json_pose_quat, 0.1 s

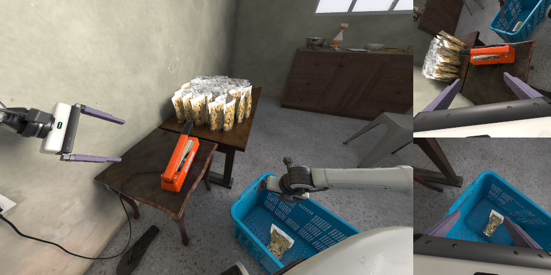R 334 -445 411, 25 -23 -94, -67 -74 1, 128. L 613 104 698, 27 -68 -68, -79 24 -56, 128. Head -23 38. Camera 150 -34 999, 73 -31 -61, -39 -92 0
{"right": {"position": [0.334, -0.445, 0.411], "rotation": [0.064, 0.919, -0.354, 0.160], "gripper": 0.128}, "left": {"position": [0.613, 0.104, 0.698], "rotation": [0.063, 0.472, -0.786, 0.395], "gripper": 0.128}, "head": [-0.401, 0.660]}

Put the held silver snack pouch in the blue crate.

{"done": true}
